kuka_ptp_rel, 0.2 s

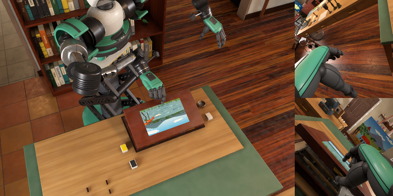R joints 117 36 -120 139 40 -99 119, 424 -116 112, 30 -19 -93, 91 -22 34, 28, tips 15 17 125, 15 76 125, 6 44 74, -10 40 66, -21 39 60. L joints 86 94 -75 128 70 -62 39, 449 343 148, 1 0 -100, -100 -1 -1, 96, tips 15 12 123, 21 -106 124, 4 -106 125, -13 -107 122, -28 -104 102. Torso joints 243. Base. Camera 813 -750 1075, -35 50 -79, 81 58 0

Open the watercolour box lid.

R: PTP_REL {A1 4.65, A2 7.69, A3 4.71, A4 -3.12, A5 10.28, A6 7.93, A7 -10.50}
R: GRIP(24.3)
L: PTP_REL {A1 0.16, A2 0.02, A3 0.16, A4 -0.06, A5 0.25, A6 -0.15, A7 -0.16}
SET_torso({t1 -1.4})
